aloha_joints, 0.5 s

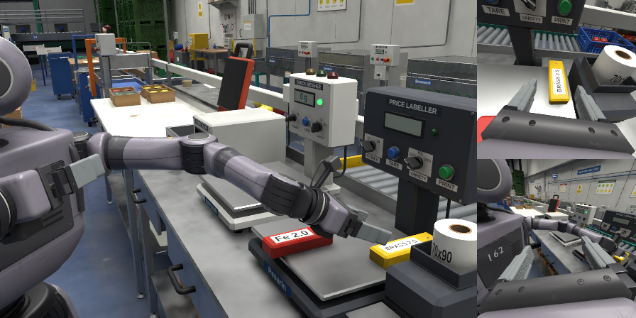R joints 55 24 -6 108 -60 85 -39, 364 -110 359, -19 98 -7, 94 20 28, 94. L joints 91 19 -93 56 29 -75 -97, 729 284 159, 72 54 -44, 59 -81 -2, 74. Torso joints 377. Camera 790 -513 543, -37 88 -30, 92 38 -3
[1.587, 0.336, -1.629, 0.985, 0.505, -1.301, -1.692, 0.79, 0.960, 0.413, -0.107, 1.882, -1.050, 1.488, -0.673, 1.00, 0.377]

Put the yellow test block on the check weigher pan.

[1.577, 0.302, -1.622, 0.930, 0.506, -1.272, -1.697, 0.79, 0.960, 0.413, -0.107, 1.882, -1.050, 1.488, -0.673, 1.00, 0.377]
